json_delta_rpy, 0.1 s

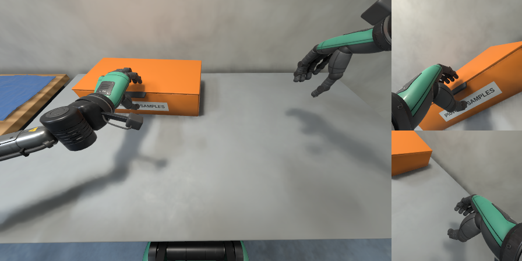R 504 -299 162, -1 0 -100, 99 14 -1, 52, tips 14 14 124, 21 80 125, 4 80 125, -13 81 121, -28 83 109. L 542 188 103, 65 -5 -76, -76 6 -65, 64, tips 15 -7 124, 21 -87 126, 4 -87 125, -13 -87 121, -27 -89 109. Base. Head 0 38. Camera 198 0 368, 60 0 -80, 0 -100 0

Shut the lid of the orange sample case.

{"left": {"position": {"x": -0.5, "y": 0.6, "z": 1.3}, "rotation": {"roll": 0.0, "pitch": 1.6, "yaw": 0.0}, "grip": 0.72, "thumb": {"thumb_x": 0.0, "thumb_y": -2.7, "thumb_z": 0.0}, "index": {"index_x": 0.0, "index_y": 2.6, "index_z": 0.0}, "middle": {"middle_x": 0.0, "middle_y": 2.1, "middle_z": 0.0}, "ring": {"ring_x": 0.0, "ring_y": 2.3, "ring_z": -0.3}}}
